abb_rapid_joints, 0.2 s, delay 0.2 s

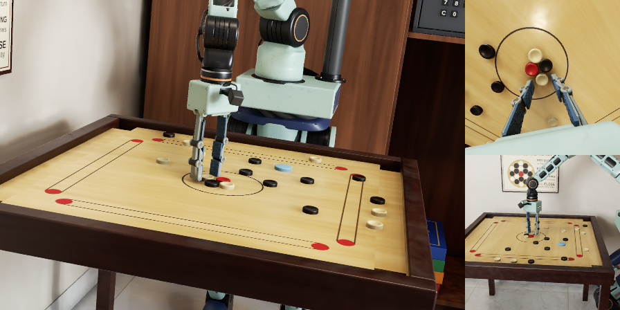R joints 24 49 28 89 -28 49 -46, 580 -50 26, 0 -1 -100, 87 -50 0, 45. Torso joints 204. Base. Camera 1981 273 428, -95 -18 -25, -22 97 11
MoveAbsJ [24.0,48.8,28.0,89.4,-28.3,49.2,-45.5], vmax, fine, tool0;
g_MoveTo 45.5;
Set_torso [204.1];
Set_base [0.0,0.0,0.0];

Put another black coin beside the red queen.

MoveAbsJ [27.3,42.5,27.7,96.5,-25.7,47.6,-42.5], vmax, fine, tool0;
Set_base [0.1,-0.1,0.0];
